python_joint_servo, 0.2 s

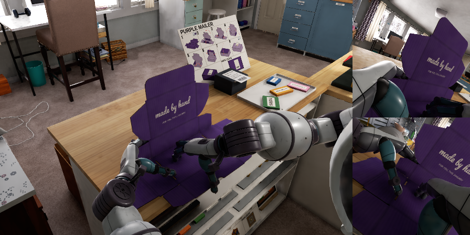R joints 46 28 -65 126 1 -96 69, 520 26 3, 9 0 -100, 100 0 9, 119, tips 21 -25 145, 29 142 146, 6 147 143. L joints 19 23 -8 105 81 -50 8, 625 87 44, -3 -90 -44, -98 13 -18, 119, tips 21 17 150, 30 -133 151, 6 -133 153. Torso joints 532. Base. Camera 99 492 652, 61 -56 -57, -68 -74 0
right.servo_j([0.804, 0.491, -1.141, 2.198, 0.026, -1.673, 1.199])
right.gripper.move(0.119)
right.move_thumb(0.021, -0.025, 0.145)
right.move_index(0.029, 0.142, 0.146)
right.move_middle(0.006, 0.147, 0.143)
left.servo_j([0.326, 0.408, -0.142, 1.831, 1.419, -0.867, 0.139])
left.gripper.move(0.119)
left.move_thumb(0.021, 0.017, 0.150)
left.move_index(0.030, -0.133, 0.151)
left.move_middle(0.006, -0.133, 0.153)
torso.move(0.532)
base.move(0.000, 0.000, 0.000)

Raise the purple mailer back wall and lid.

right.servo_j([0.805, 0.490, -1.137, 2.190, 0.041, -1.672, 1.194])
right.move_thumb(0.021, -0.019, 0.147)
right.move_index(0.029, 0.138, 0.148)
right.move_middle(0.006, 0.145, 0.144)
left.servo_j([0.306, 0.367, -0.119, 1.788, 1.521, -0.828, -0.085])
left.move_middle(0.005, -0.133, 0.153)
